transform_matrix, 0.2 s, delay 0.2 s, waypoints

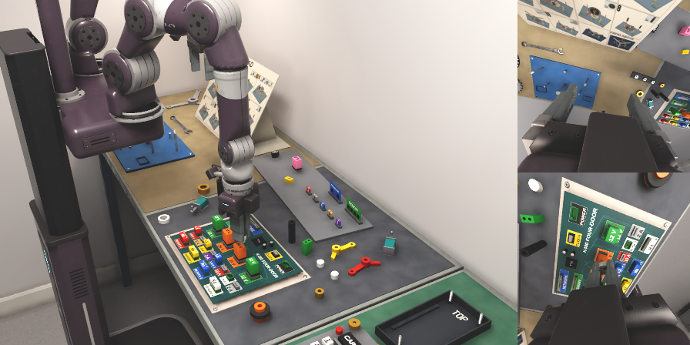R 186 -452 98, 0 1 -100, -90 -43 -1, 13. L 388 146 289, 0 0 -100, 0 -100 0, 94. Base. Camera -301 -1407 846, 43 76 -48, 86 -51 -3
right matrix: 0.430 -0.903 0.005 0.186 -0.903 -0.430 0.006 -0.452 -0.003 -0.007 -1.000 0.098; gripper: 0.013
left matrix: 1.000 0.000 -0.003 0.388 0.000 -1.000 0.000 0.146 -0.003 0.000 -1.000 0.289; gripper: 0.094
base: 0.000 0.000 0.000

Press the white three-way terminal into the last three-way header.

right matrix: -0.061 -0.998 0.000 0.132 -0.998 0.061 0.000 -0.486 0.000 0.000 -1.000 0.056; gripper: 0.000
left matrix: 1.000 0.000 -0.001 0.387 0.000 -1.000 0.000 0.146 -0.001 0.000 -1.000 0.289
